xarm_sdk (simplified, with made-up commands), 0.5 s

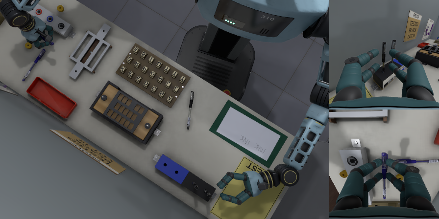R 294 -682 63, 1 3 -100, 97 -25 0, 6, tips 19 -11 131, 19 11 131, -19 11 131, -19 -11 131. L 610 121 130, 54 -84 1, -84 -54 2, 21, tips 19 18 131, 19 -19 131, -19 -18 131, -19 19 131. Base. Camera 525 -109 1186, -11 -4 -99, -32 95 -1
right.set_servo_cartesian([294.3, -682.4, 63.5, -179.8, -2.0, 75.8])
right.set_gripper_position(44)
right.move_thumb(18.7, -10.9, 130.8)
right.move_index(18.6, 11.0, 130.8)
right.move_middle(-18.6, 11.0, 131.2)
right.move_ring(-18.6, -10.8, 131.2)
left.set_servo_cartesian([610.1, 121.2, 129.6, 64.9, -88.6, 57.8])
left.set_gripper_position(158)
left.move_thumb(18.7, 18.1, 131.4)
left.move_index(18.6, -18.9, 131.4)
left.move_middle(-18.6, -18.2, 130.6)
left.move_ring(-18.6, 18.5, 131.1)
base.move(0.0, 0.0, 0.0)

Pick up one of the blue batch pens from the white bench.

right.set_servo_cartesian([323.6, -534.8, 108.8, -170.4, -18.8, 61.0])
right.set_gripper_position(0)
right.move_thumb(18.8, -6.6, 128.8)
right.move_index(18.6, 4.2, 127.9)
right.move_middle(-18.6, 3.2, 128.0)
right.move_ring(-18.6, -2.6, 128.1)
left.set_servo_cartesian([610.2, 121.2, 129.5, 64.8, -88.6, 57.9])
left.set_gripper_position(154)
left.move_thumb(18.7, 18.0, 131.4)
left.move_index(18.6, -18.8, 131.5)
left.move_middle(-18.6, -18.3, 130.5)
left.move_ring(-18.6, 18.6, 131.0)
base.move(-0.1, 0.3, 0.0)
